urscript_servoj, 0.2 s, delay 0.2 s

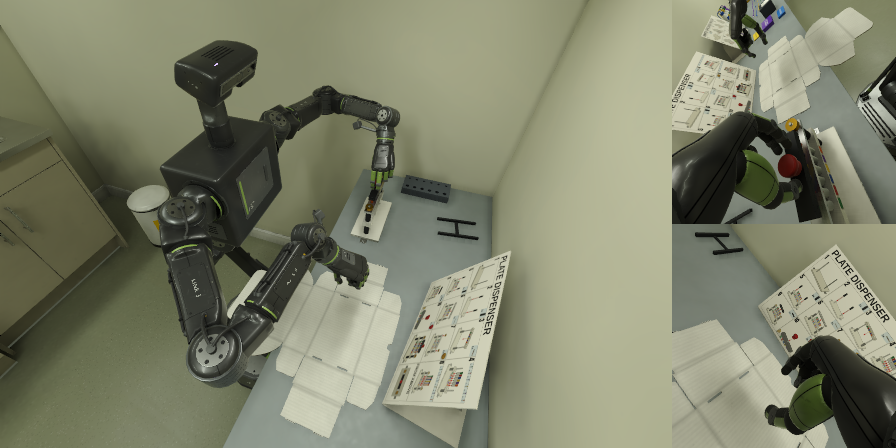R joints 77 48 -79 132 51 -80 64, 414 -104 172, 0 0 -100, 94 33 0, 28, tips 15 17 124, 15 76 125, 6 43 74, -10 40 66, -21 39 59. L joints 59 80 -54 109 116 -75 -57, 382 315 193, 3 2 -100, -15 99 2, 40, tips 15 -19 125, 24 -74 125, 6 -75 125, -10 -41 66, -21 -40 58. Torso joints 424. Base. Camera 524 -580 897, -22 66 -72, 95 32 1
servoj([1.3430, 0.8320, -1.3734, 2.2986, 0.8981, -1.3979, 1.1197]) # right
rq_move(182) # right
set_thumb([0.015, 0.017, 0.124]) # right
set_index([0.015, 0.076, 0.125]) # right
set_middle([0.006, 0.043, 0.074]) # right
set_ring([-0.010, 0.040, 0.066]) # right
set_little([-0.021, 0.039, 0.059]) # right
servoj([1.0340, 1.4022, -0.9390, 1.9026, 2.0228, -1.3071, -0.9978]) # left
rq_move(148) # left
set_thumb([0.015, -0.019, 0.125]) # left
set_index([0.024, -0.074, 0.125]) # left
set_middle([0.006, -0.075, 0.125]) # left
set_ring([-0.010, -0.041, 0.066]) # left
set_little([-0.021, -0.040, 0.058]) # left
set_torso([0.424])
set_base([0.000, 0.000, 0.0000])

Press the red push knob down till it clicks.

set_thumb([0.015, 0.016, 0.124]) # right
set_index([0.015, 0.077, 0.125]) # right
servoj([1.0899, 1.3899, -0.8960, 1.8939, 2.0441, -1.3867, -0.9497]) # left
set_index([0.024, -0.075, 0.125]) # left
set_little([-0.021, -0.039, 0.059]) # left
set_base([0.000, 0.000, -0.0003])
